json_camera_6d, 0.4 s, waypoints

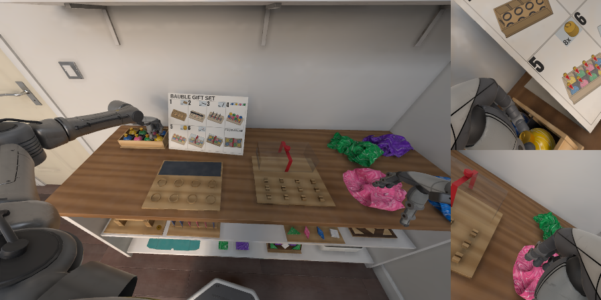R 491 152 448, 0 74 67, 24 -65 72, 104, tips 9 -10 133, 25 112 135, 6 113 135, -11 113 131. L -382 -78 848, 1 74 67, -43 60 -67, 4, tips 17 -36 122, 19 -64 123, 7 -47 73, -10 -44 65. Base. Head 14 42. Camera 1372, 0 -74 -67
{"right": {"position": [0.491, 0.152, 0.448], "rotation": [-0.970, -0.160, 0.181, 0.241, -0.650, 0.721], "gripper": 0.104, "thumb": [0.009, -0.010, 0.133], "index": [0.025, 0.112, 0.135], "middle": [0.006, 0.113, 0.135], "ring": [-0.011, 0.113, 0.131]}, "left": {"position": [-0.382, -0.078, 0.848], "rotation": [0.902, 0.284, -0.326, -0.433, 0.605, -0.669], "gripper": 0.004, "thumb": [0.017, -0.036, 0.122], "index": [0.019, -0.064, 0.123], "middle": [0.007, -0.047, 0.073], "ring": [-0.010, -0.044, 0.065]}, "base": [0.000, 0.000, 0.000], "head": [0.244, 0.733]}

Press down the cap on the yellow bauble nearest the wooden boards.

{"right": {"position": [0.491, 0.152, 0.448], "rotation": [-0.970, -0.160, 0.180, 0.241, -0.649, 0.721], "gripper": 0.104, "thumb": [0.009, -0.010, 0.133], "index": [0.025, 0.112, 0.135], "middle": [0.007, 0.113, 0.135], "ring": [-0.011, 0.113, 0.131]}, "left": {"position": [-0.381, -0.077, 0.851], "rotation": [0.901, 0.288, -0.323, -0.433, 0.613, -0.661], "gripper": 0.000, "thumb": [0.017, -0.043, 0.120], "index": [0.020, -0.057, 0.120], "middle": [0.007, -0.047, 0.069], "ring": [-0.010, -0.044, 0.062]}, "base": [0.000, 0.000, 0.000], "head": [0.244, 0.733]}
